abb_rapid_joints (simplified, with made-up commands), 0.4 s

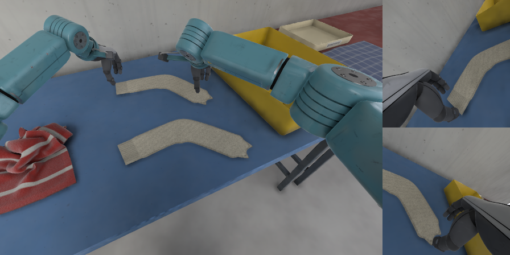R joints 96 1 -81 57 -140 82 -105, 698 -33 84, 5 -2 -100, 94 -32 5, 53, tips 15 13 124, 21 81 126, 4 81 125. L joints 85 31 -58 60 51 -63 22, 743 273 80, 5 0 -100, -100 5 -5, 47, tips 15 -16 124, 21 -78 125, 4 -79 125. Torso joints 202. Base. Head 0 50. Camera 192 0 450, 64 0 -77, 0 -100 0
T_ROB_R: MoveAbsJ [95.5,1.4,-81.2,57.1,-139.6,82.4,-104.7], v10, fine, tool0;
T_ROB_R: g_MoveTo 53.0;
T_ROB_R: Set_thumb [15.1,13.0,124.0];
T_ROB_R: Set_index [21.0,80.5,125.6];
T_ROB_R: Set_middle [4.2,81.4,125.2];
T_ROB_L: MoveAbsJ [85.2,30.7,-58.4,59.6,51.1,-62.9,21.9], v10, fine, tool0;
T_ROB_L: g_MoveTo 47.3;
T_ROB_L: Set_thumb [15.1,-16.3,124.2];
T_ROB_L: Set_index [21.1,-78.4,125.3];
T_ROB_L: Set_middle [4.3,-78.9,125.1];
Set_torso [202.4];
Set_base [0.0,0.0,0.0];
Set_head [0.0,50.0];

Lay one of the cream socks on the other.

T_ROB_R: MoveAbsJ [95.8,-1.6,-80.7,51.0,-138.8,80.0,-107.1], v80, fine, tool0;
T_ROB_R: g_MoveTo 53.6;
T_ROB_R: Set_thumb [15.2,12.0,124.1];
T_ROB_R: Set_index [21.0,80.8,125.6];
T_ROB_R: Set_middle [4.2,81.1,124.9];
T_ROB_L: MoveAbsJ [86.5,28.5,-58.3,54.3,52.1,-62.1,18.8], v60, fine, tool0;
T_ROB_L: g_MoveTo 48.5;
T_ROB_L: Set_thumb [14.8,-15.1,124.4];
T_ROB_L: Set_index [21.0,-78.3,125.3];
T_ROB_L: Set_middle [4.3,-79.2,125.1];
Set_base [-0.1,0.0,0.0];
